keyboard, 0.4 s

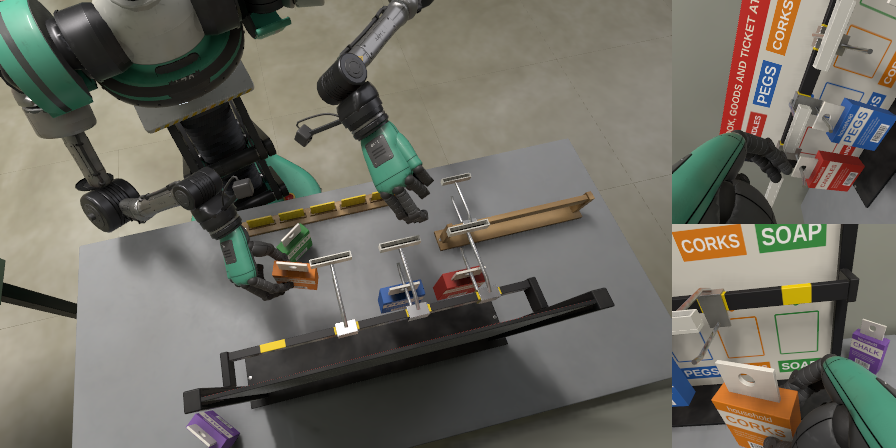R -115 688 184, 66 75 -5, -8 0 -100, 22, tips 15 26 124, 23 63 126, 6 63 125, -10 43 56, -22 42 51. L 111 567 281, 60 79 -12, -11 23 97, 50, tips 15 -14 124, 24 -79 125, 7 -79 125, -10 -40 66, -21 -39 59. Base. Camera 1605, -3 92 39, 100 3 0

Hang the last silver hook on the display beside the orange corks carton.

R> d56 f8 s2 q14 x15 L> d42 f57 w64 e1
